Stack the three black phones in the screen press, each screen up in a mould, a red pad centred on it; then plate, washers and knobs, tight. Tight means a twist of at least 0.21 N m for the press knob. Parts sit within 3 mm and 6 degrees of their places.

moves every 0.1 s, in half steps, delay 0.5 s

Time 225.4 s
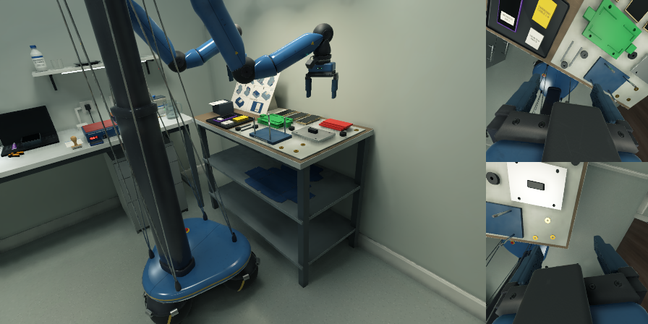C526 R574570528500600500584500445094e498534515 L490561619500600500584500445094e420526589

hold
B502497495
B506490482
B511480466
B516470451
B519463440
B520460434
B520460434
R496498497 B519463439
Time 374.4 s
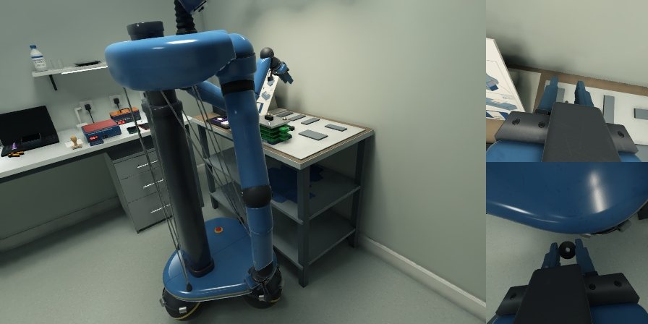C526 R486752453477590536585500552030e499618433 L562577663555573540558500419033e489597612

hold
R483496505501490504500
R466492511503480509500
R457486514500474510500
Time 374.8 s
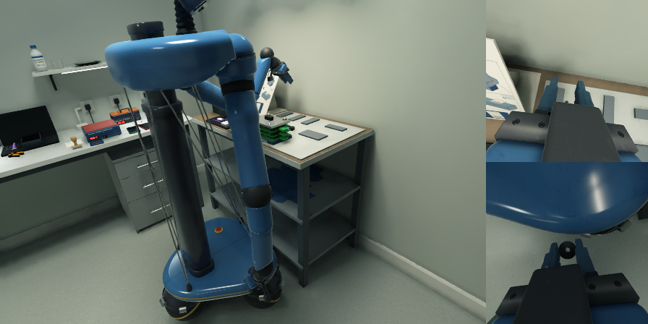C526 R486752454478590536585500552030e499618433 L562577663555573540558500419033e489597612

R453482513498470510500
R460482512497468506500
R470486512496470499500
R476488508495474495500
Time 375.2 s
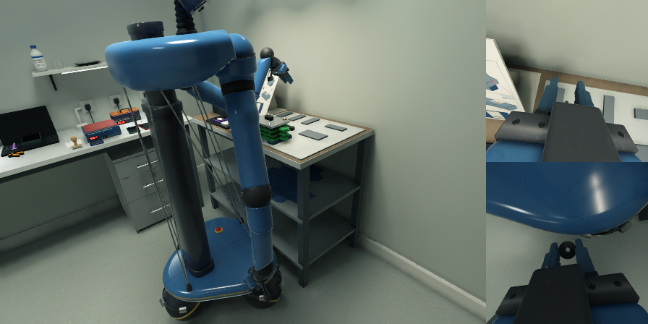C526 R485751454475590536584501555030e499618433 L562577663555573540558500419033e489597612

R486488510493480491500
R500490516492488485500
R505492517493492481500
R513490518491498478500
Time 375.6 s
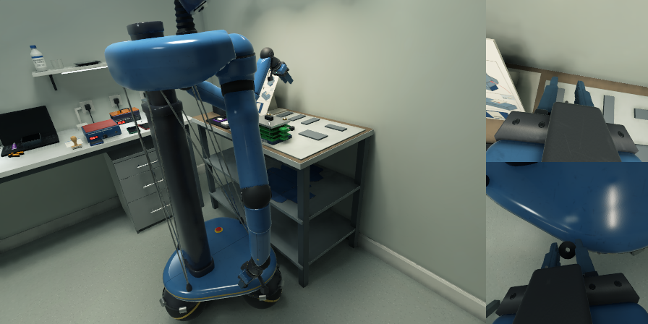C526 R475748457463588529570506571030e499617430 L562577663555573540558500419033e489597612

R523488522490508474500
R529488523488518472500
R528488516486526474500
R521490511487530480500
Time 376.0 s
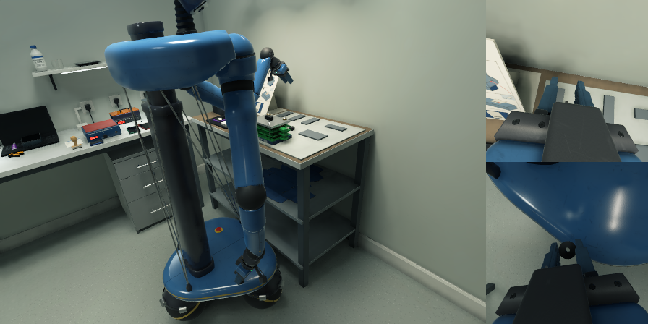C526 R473745460466592519559505581030e494615427 L562577663555573540558500419033e489597612

R511490506488532484500
R504492501488532488500
R494494499489532494500
R490494498490528498500
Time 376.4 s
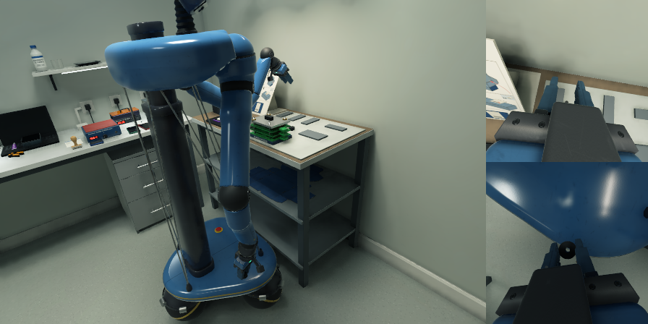C526 R477743465484598513564500577030e480612425 L562577663555573540558500419033e489597612

R490496498494520499500
R492500499496512501500
R494500499
hold
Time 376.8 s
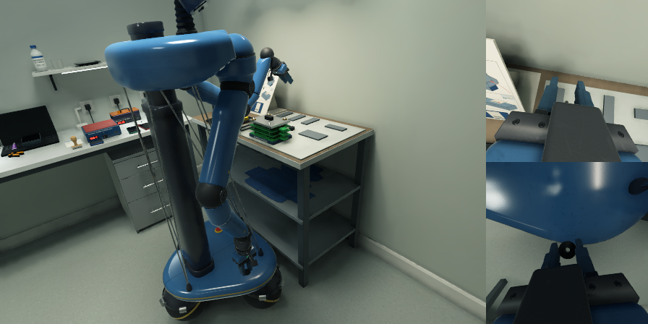C526 R480741466499600505580498560030e462611430 L562577663555573540558500419033e489597612

hold
hold
R500498500 L500498500
R500492500e498490502 L500490500e500492500
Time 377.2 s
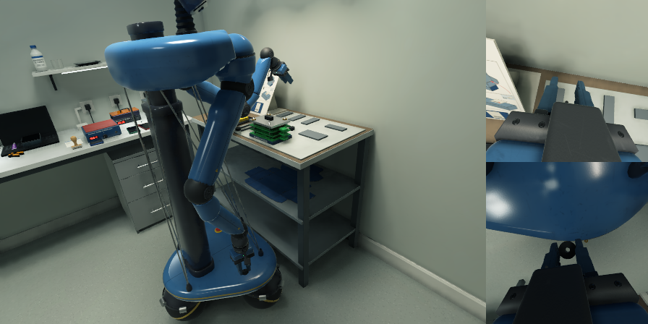C526 R478740466500600500589500546030e453611436 L562577663555573540558500419033e489597612

R500480500e498480502 L500480500e500480500
R500470500e500468502 L498468500e500470500
R500460500e500460500 L498460500e500462500
R500452500e496454497 L500452500e502454500
R500448500e495452495 L500448500e504452503
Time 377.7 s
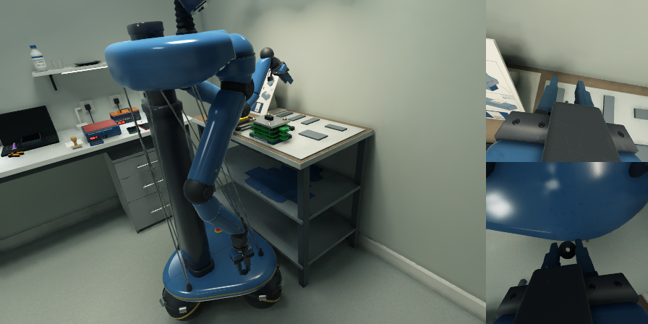C526 R478740466500600500589500546030e453611436 L562577663555573540558500419033e489596612

R500454500e496456497 L500454500e502456500
R500460500e500458500 L500460500e500460500
R500460500e500460500 L500460500e500460500
R500458500e498458500 L500458500e500460500
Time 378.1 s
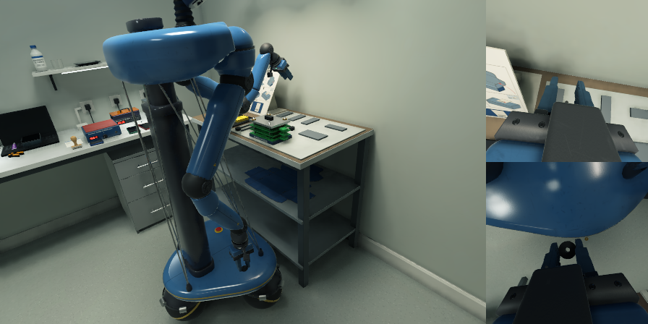C526 R478734466500600500589500546030e453605436 L562570663555573540558500419033e489590612

R500460500e500460500 L500460500e500460500
R500460500e500460500 L500460500e500460500
R500462500e500462500 L500462500e500462498
R500460500e500460500 L500460500e500462500
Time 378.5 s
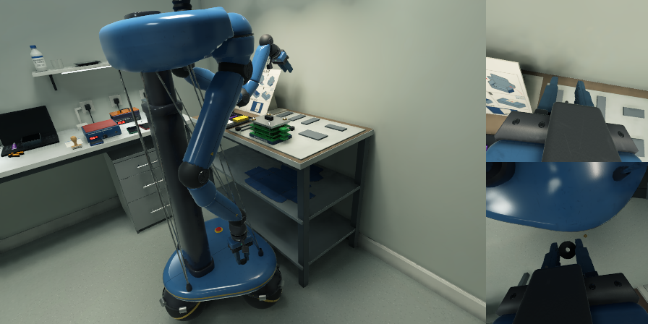C526 R478723466500600500589500546030e452595436 L562560663555573540558500419033e490580612

R502462500e500462502 L500462500e498462498
R500462500e500460502 L500460500e500460498
R500460500e500460500 L500460500e500462500
R500460500e500460500 L500462500e500462500
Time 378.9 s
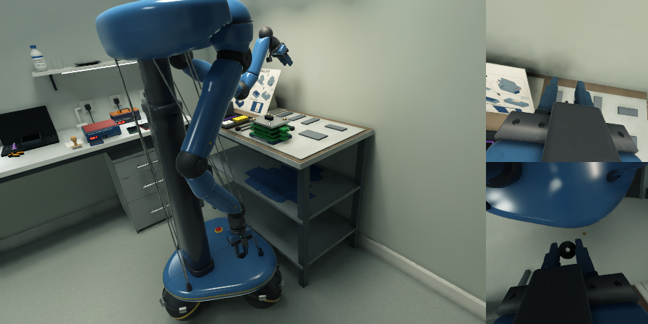C526 R478715466500600500589500546030e452586436 L562552663555573540558500419033e490571612

R500460500e500460500 L498462500e500462500
R500462500e500460502 L498460500e500462500
R500460500e500460500 L500458500e500460500
R500460500e500460500 L500460500e500460500
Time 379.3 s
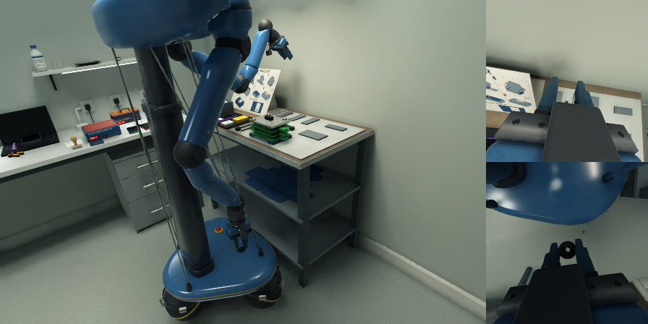C526 R478706466500600500589500546030e452577436 L562542663555573540558500419033e490562612

R500466500e502462502 L500466500e498464498
R500476500e505470507 L500476500e495472495
R500486500e503482505 L500486500e496482497
R500494500
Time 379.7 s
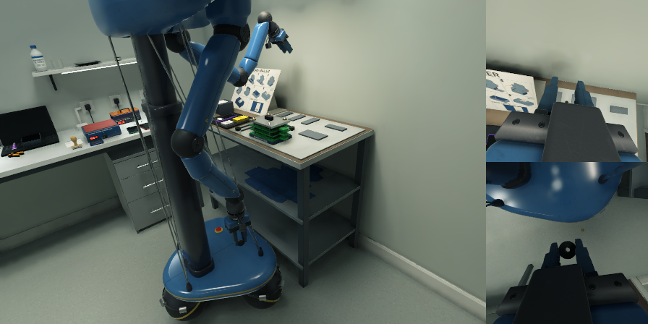C526 R478697466500600500589500546030e452569436 L562533663555573540558500419033e490554612

hold
hold
hold
hold
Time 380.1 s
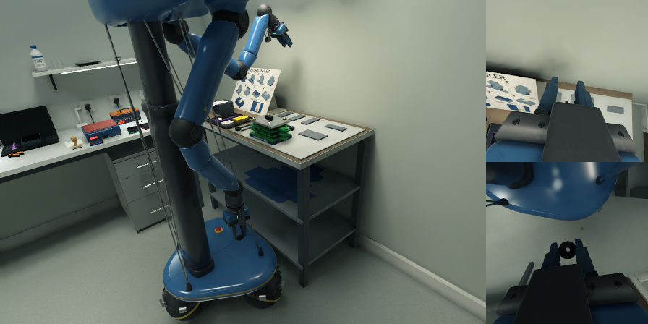C526 R478690466500600500589500546030e453561436 L562526663555573540558500419033e489546612

R514482512498500498500
R532464525496500497500
R547446538494500497500
R550436542492500497500
R536452530
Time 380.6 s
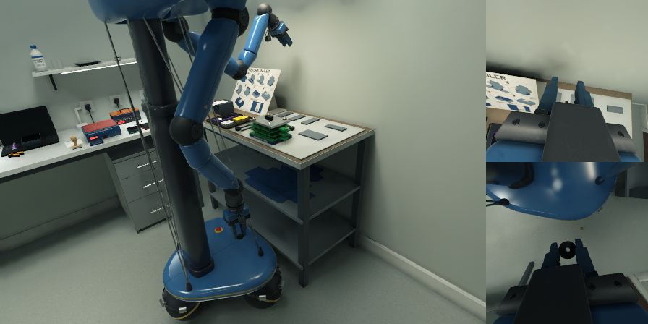C526 R478689466500600500589500546030e453560437 L562526663555573540558500419033e489545612

R516476513498502498500
R507488505
R505490505
R505490505
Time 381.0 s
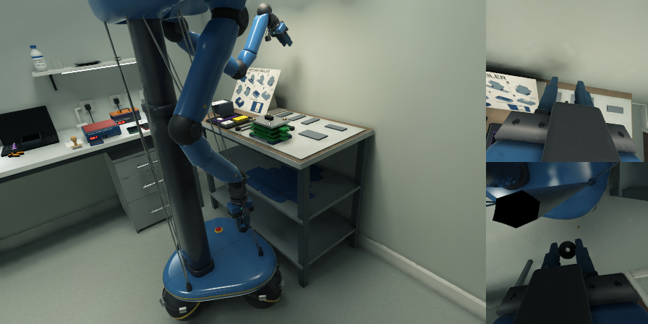C526 R484682471501600497589500546030e452559436 L562526663555573540558500419033e489545612

R505488505
R507488505498502500500
R505490505
R505490507
